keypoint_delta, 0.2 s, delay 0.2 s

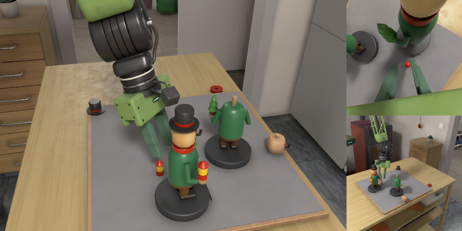R -16 424 496, 29 94 -18, -54 0 -84, 31. Camera 1319, 0 56 83, 100 0 0

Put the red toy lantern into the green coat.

R495510496500501499500501499
